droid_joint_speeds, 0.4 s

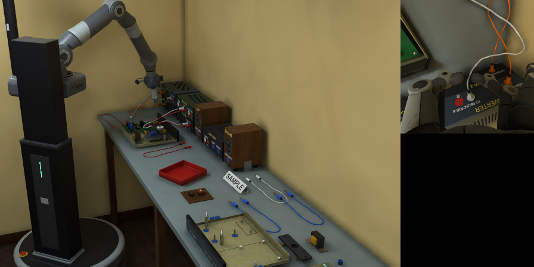R joints 26 55 6 92 5 20 -66, 689 -210 928, 31 3 -95, 84 47 28, 14, tips 0 -20 158, 30 125 157, 0 18 160, -30 124 157. Torso joints 923. Base. Camera -2005 -1589 1860, 87 35 -36, 37 -93 0

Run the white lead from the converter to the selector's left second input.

[-0.92, -0.03, -0.77, 0.21, 0.51, 0.03, 1.37, 0.90, 0.000, 0.000, 0.000, 0.000, 0.000, 0.000, 0.000, 0.000, 0.000, 0.000, 0.000, 0.000, 0.000, 0.000, 0.000, 0.000]
